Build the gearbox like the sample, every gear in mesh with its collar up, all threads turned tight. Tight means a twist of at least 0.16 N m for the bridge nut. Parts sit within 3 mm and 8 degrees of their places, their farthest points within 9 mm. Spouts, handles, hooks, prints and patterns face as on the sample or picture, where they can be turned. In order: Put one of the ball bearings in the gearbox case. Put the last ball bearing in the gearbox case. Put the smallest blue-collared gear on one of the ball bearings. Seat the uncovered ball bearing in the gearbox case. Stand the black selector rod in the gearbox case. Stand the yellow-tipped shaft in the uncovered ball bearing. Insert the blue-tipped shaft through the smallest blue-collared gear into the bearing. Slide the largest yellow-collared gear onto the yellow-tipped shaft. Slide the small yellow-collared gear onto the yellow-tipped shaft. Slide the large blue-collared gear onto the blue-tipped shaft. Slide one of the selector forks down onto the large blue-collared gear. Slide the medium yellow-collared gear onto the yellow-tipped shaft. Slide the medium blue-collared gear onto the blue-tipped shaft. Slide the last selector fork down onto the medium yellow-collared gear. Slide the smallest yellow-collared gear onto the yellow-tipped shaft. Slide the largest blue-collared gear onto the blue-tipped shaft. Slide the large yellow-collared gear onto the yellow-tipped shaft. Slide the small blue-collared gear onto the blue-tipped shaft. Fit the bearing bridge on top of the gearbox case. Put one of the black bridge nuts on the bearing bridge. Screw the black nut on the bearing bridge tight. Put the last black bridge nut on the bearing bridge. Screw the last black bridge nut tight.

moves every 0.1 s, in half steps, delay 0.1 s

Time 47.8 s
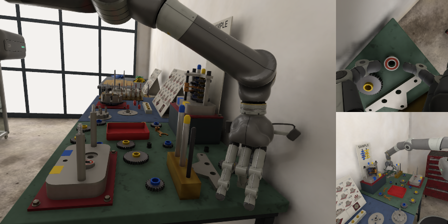C514 R559571363508599490442497419045t500465658i530625657m500533660r470622660e464465386

R500502500t500509500m500492500r500503497
Rt500502499i500498501m500498499r500503498
R500504500t500502498i500494505m500497497r500500499
Rt500503498i500493506m500496497r500499501
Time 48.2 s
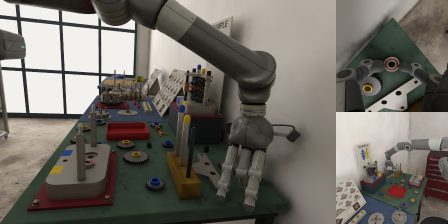C514 R559572363508599490442497419028t500473659i530624657m500524661r470621660e464465386

Ri500495504r500495504
Ri500494505m500496499r500493506
Ri500494504r500496503
Rr500497502
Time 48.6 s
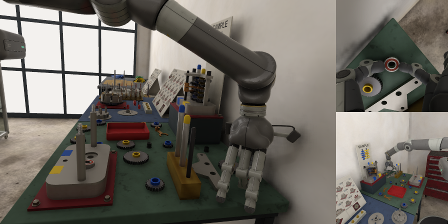C514 R559572363508599490442497419028t500473657i530617663m500524659r470618663e464465385

hold
Ri500499501r500497502
R498500500
R498488502
R500470502
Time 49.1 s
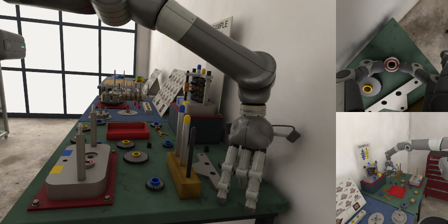C514 R559572362508599490442497419028t500473658i530613666m500524659r470614666e464465386

R502438500t500503499i500499501m500495498r500498501
R500410498t500504499i500497502m500494498r500496502
R500390500t500505498i500496503m500493497r500495503
R498384502i500495503m500492497r500495503
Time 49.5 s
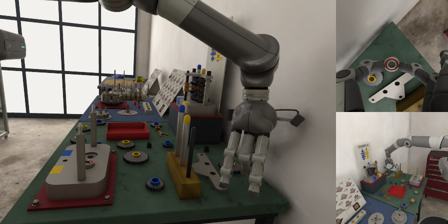C514 R559560363508599490442497419027t500473658i530612667m500524660r470611667e464454388

R500380500t500506498i500495503m500491497r500495503
R498382500t500506497i500495503m500490496r500494504
R490394501500496502500t500507497i500494503m500489496r500494504
R480410501500488502500t500508497i500494503m500488495r500494503
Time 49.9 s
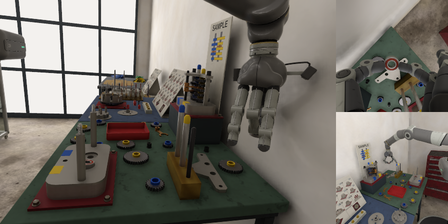C514 R559534363508599491442497419027t500473658i530606671m500524660r470605671e461437390

R457440503500476502500i500494503r500494503
R435468502500466500500i500494503r500495502
R419490504500458500500t500508496i500495503r500496502
R412502507500454502500
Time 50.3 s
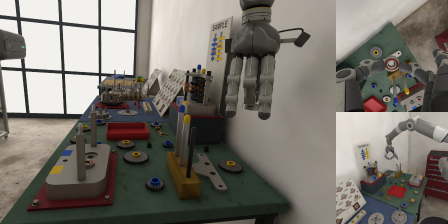C514 R550520363510599492457497410027t500473658i530599674m500524660r470598674e453417392

R404510508500450502500e446420483
R392512506500444502500e439418470
R382510505500438502500
R380510505500436502500
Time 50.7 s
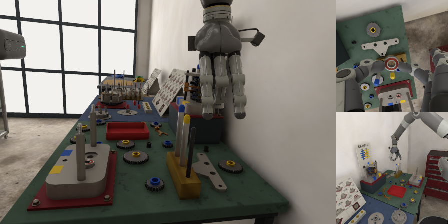C514 R529521365513599496495497400027t500473658i530596676m500524660r470596676e440398389

R380512507500438502500
R382512507500438502500
R380510507502436502500
R380510507501436504500
